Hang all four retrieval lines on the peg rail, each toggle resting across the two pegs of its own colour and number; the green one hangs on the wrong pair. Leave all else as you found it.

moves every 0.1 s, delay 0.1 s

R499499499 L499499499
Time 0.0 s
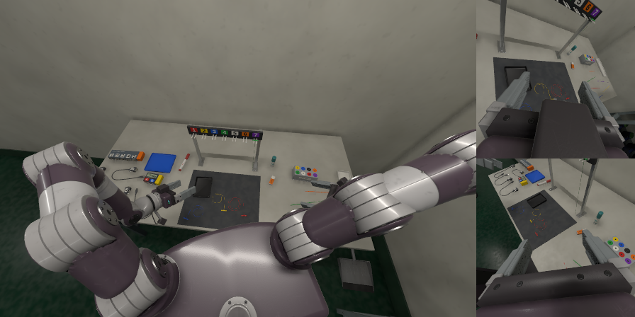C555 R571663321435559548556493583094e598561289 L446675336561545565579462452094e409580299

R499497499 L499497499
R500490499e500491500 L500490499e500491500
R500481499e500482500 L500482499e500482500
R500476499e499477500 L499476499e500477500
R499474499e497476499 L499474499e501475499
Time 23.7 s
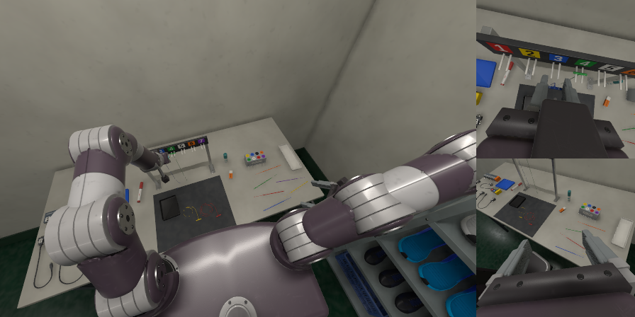C555 R570663321435559548556493583094e597561289 L408679374478577560594501534029e431574307

hold
hold
L496499505
L493500511500500499500
L492501515
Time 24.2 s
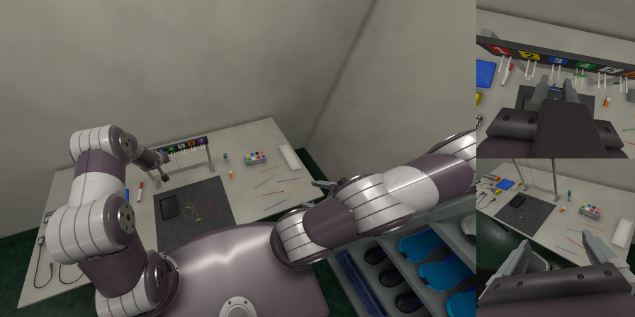C555 R570663321435559548556493583094e597561289 L407679377479577560594500534029e430575308

L493502515
L496502509
L498501501500500500512
hold
hold
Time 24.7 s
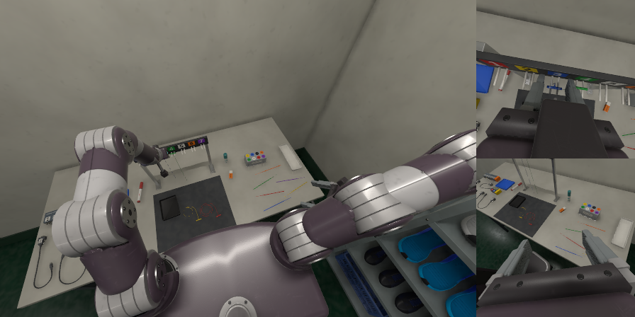C555 R571663321435559548556493583094e597561289 L405680381479578559594500534041e429578310

hold
hold
hold
hold
hold
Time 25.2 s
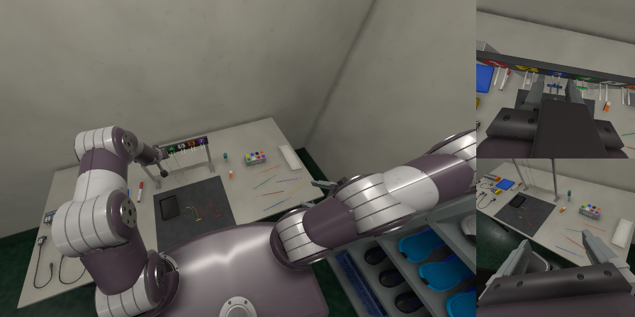C555 R571663321435559548556493583094e597561289 L405680381479578559594500534041e429578310

hold
L499499498
hold
hold
hold
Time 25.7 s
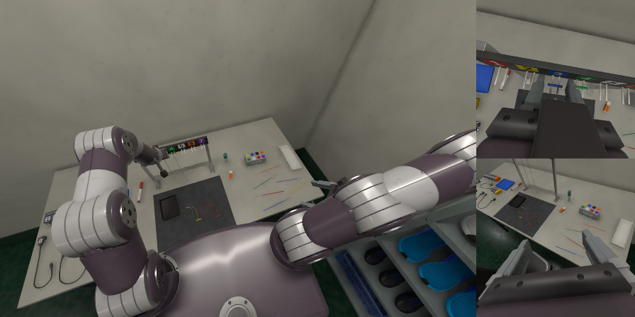C555 R570663321435559548556493583094e597561289 L405680381479578559594500534041e429578310

L500499498
hold
hold
hold
hold
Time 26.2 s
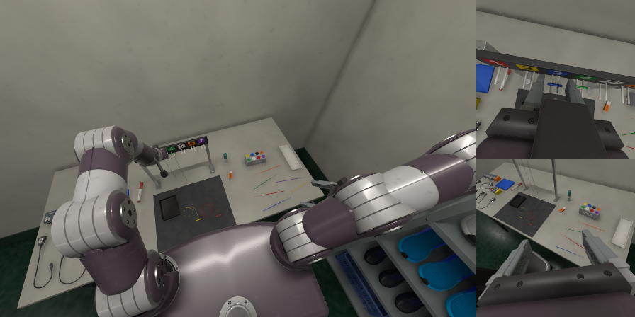C555 R570663321435559548556493583094e597561289 L405680381479578559594500534041e429578310

hold
hold
L502498492
L505496483
L509496473
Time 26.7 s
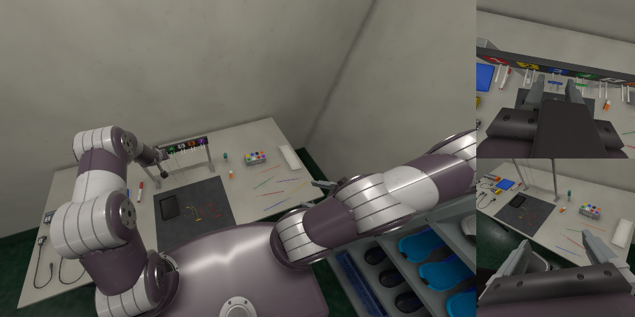C555 R571663321435559548556493583094e598561289 L406679378479578559594500534041e430576308

L513498465500500500507
L516508463
L518519465498500499500
L520530466497499499500
L522537467497499499500
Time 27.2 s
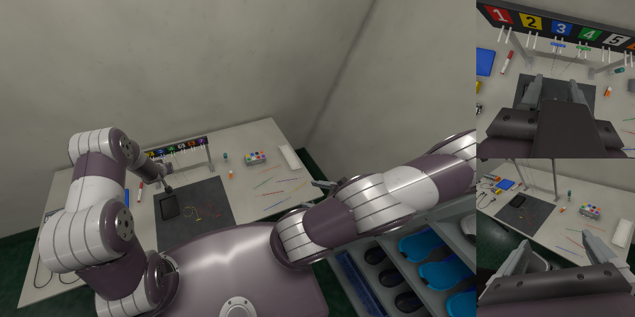C555 R570663321435559548556493583094e597561290 L416686360479579558594500534048e434575306

L523541467497499499500
L523540468497499499500
L523540468497500498500
L523540467497500498500
L523540467497500499500
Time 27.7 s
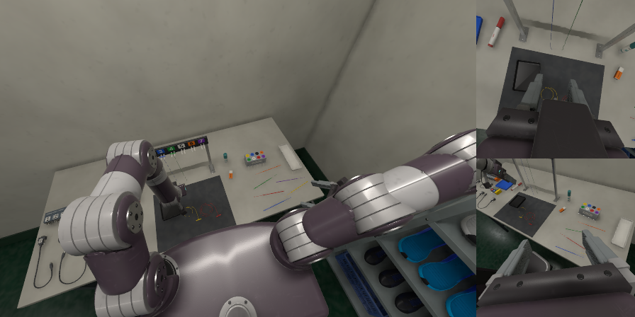C555 R570663321435559548556493583094e597561289 L429709343480583553593500536048e441592311

L523540467497500499500
L523540467497499498500
L522540467497499498500
L522541469497500499500
L520543473496500499500
